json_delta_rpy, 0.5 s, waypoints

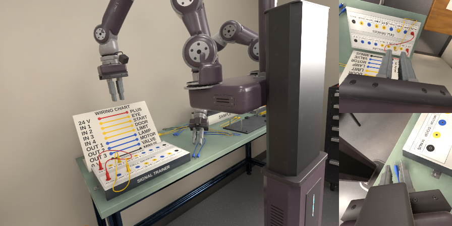R 253 68 891, -41 60 -68, 82 58 2, 20. L 301 406 1172, 1 -1 -100, 0 100 -1, 18. Base. Camera -383 631 1240, 81 -54 -22, -57 -81 -12

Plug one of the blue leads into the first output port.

{"right": {"position": {"x": -9.8, "y": 7.8, "z": -45.1}, "rotation": {"roll": -2.8, "pitch": -1.9, "yaw": 3.2}}, "left": {"position": {"x": -0.1, "y": 0.2, "z": 0.0}}, "base": {"forward": 0.0, "left": 0.1, "turn_left": 0.0}}
